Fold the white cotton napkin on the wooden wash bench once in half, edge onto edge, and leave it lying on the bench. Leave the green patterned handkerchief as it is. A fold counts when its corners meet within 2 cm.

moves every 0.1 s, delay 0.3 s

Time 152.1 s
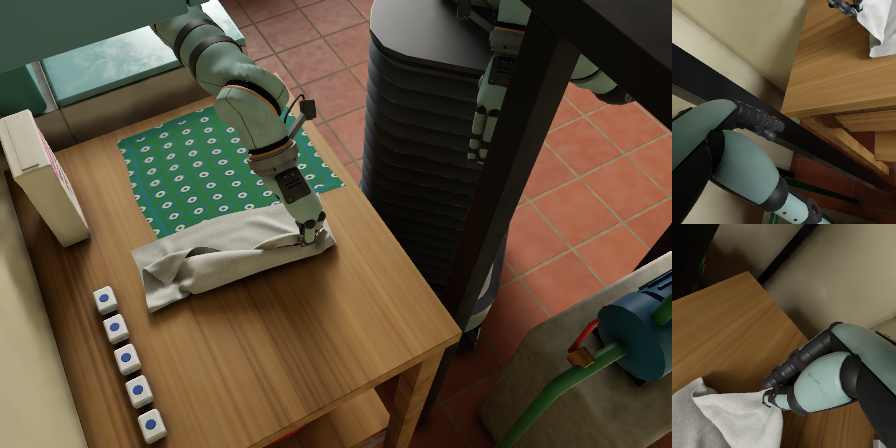C555 R495676364500600500550500414000t511532605i519541605m503541607e443628445 L556658397500600500528500596081t513510603i518411604m503411605e616664432

hold
R501499500
R502500496499501500500
R504502491
R506506486500502501500
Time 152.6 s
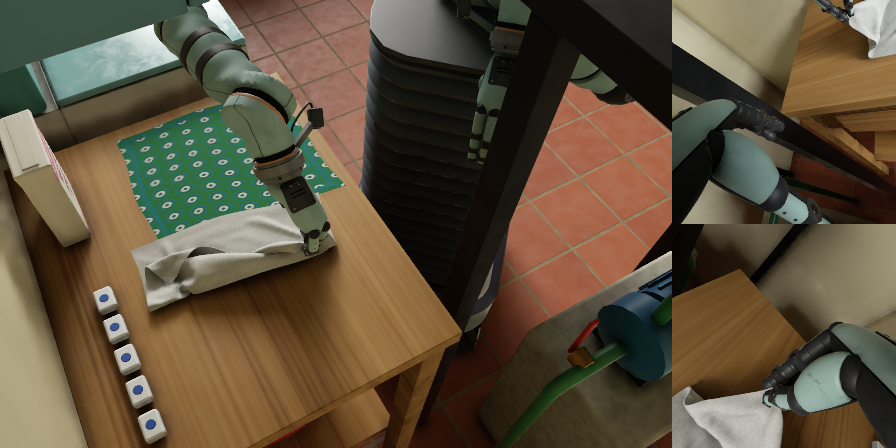C555 R495676362500600500549500413000t511532605i519541605m503541607e444628443 L556658398500600500528500596081t513510603i518411604m503411605e616664432

R507508483500503501500
R506511484500503500500
R505513487499503500500
R504512492
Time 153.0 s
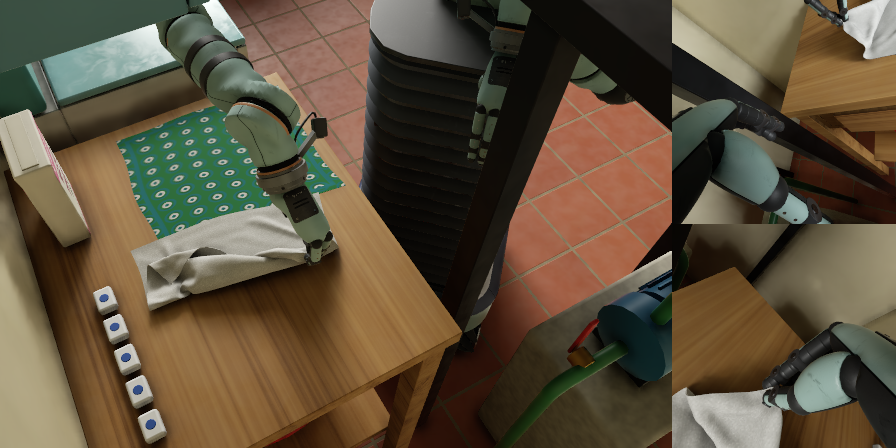C555 R497678357500600500547500412000t511532605i519541605m503541607e448630439 L556658397500600500528500596081t513510603i518411604m503411605e616664432

R503509497500502500500
R501504499
hold
hold
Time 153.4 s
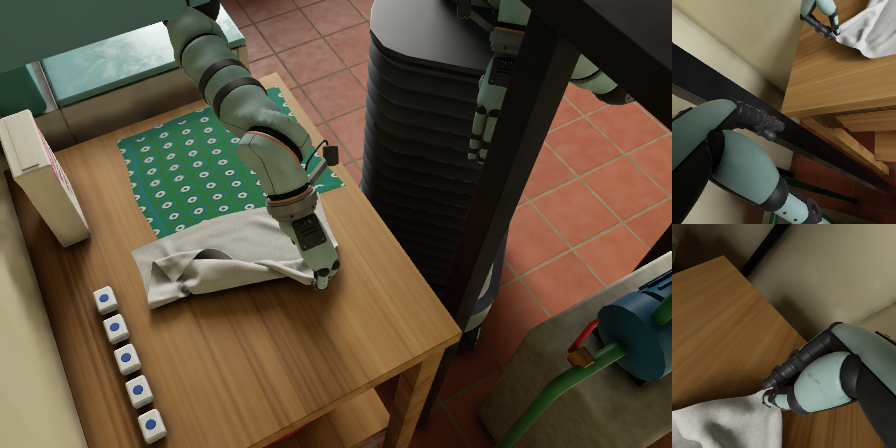C555 R499684352500600500544500410000t511532605i519541605m503541607e453633436 L556658397500600500528500596081t513510603i518411604m503411605e616664432

R501498501
hold
R502500499
R504503496
R506505493
R508506492
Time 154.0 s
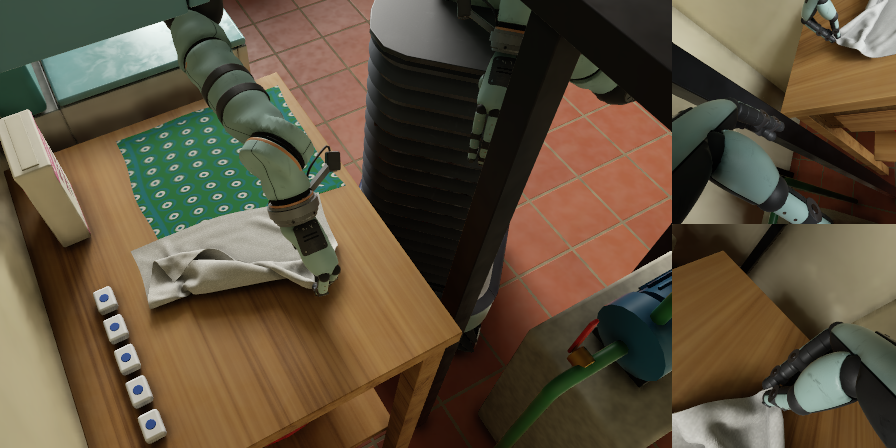C555 R499685352500600500543500410000t511532605i519541605m503541607e453634436 L556658397500600500528500596081t513510603i518411604m503411605e616664432

R508506492
R506505493499500501500
R504503496
hold
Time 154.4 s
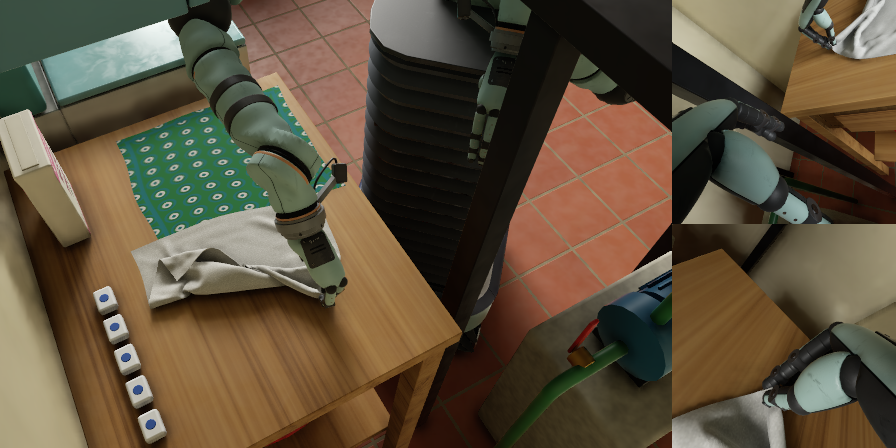C555 R502688348500600500543500410000t511532605i519541605m503541607e457635433 L556658397500600500528500596081t513510603i518411604m503411605e616664432

hold
hold
R505496501
R510494501
R514494501
